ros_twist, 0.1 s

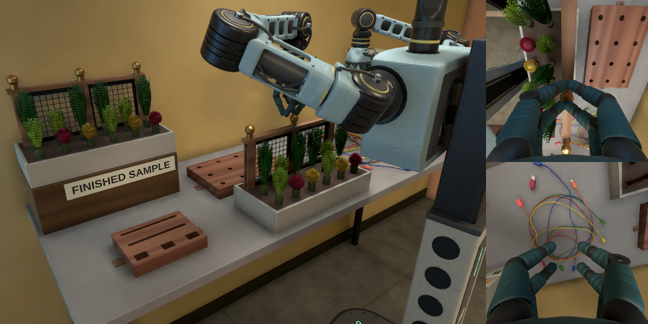R 362 -320 249, -1 1 -100, 42 91 0, 30, tips 19 -23 131, 19 23 131, -19 23 131, -19 -24 131. L 345 83 254, 0 0 -100, 99 -17 0, 0, tips 18 8 130, 19 -5 130, -19 -9 131, -19 3 130. Base. Camera -248 900 552, 62 -66 -41, -73 -69 0

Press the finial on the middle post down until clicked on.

right_twist: {linear: {x: 0.000, y: 0.000, z: 0.000}, angular: {x: 0.00, y: 0.00, z: 0.00}}
right_gripper: {position: 0.030}
right_thumb: {thumb_x: 0.000, thumb_y: 0.000, thumb_z: 0.000}
right_index: {index_x: 0.000, index_y: 0.000, index_z: 0.000}
right_middle: {middle_x: 0.000, middle_y: 0.000, middle_z: 0.000}
right_ring: {ring_x: 0.000, ring_y: 0.000, ring_z: 0.000}
left_twist: {linear: {x: 0.001, y: 0.006, z: -0.043}, angular: {x: 0.00, y: 0.00, z: 0.00}}
left_gripper: {position: 0.000}
left_thumb: {thumb_x: 0.000, thumb_y: 0.000, thumb_z: 0.000}
left_index: {index_x: 0.000, index_y: 0.000, index_z: 0.000}
left_middle: {middle_x: 0.000, middle_y: 0.000, middle_z: 0.000}
left_ring: {ring_x: 0.000, ring_y: 0.000, ring_z: 0.000}
cmd_vel: {linear: {x: 0.000, y: 0.000}, angular: {z: 0.00}}
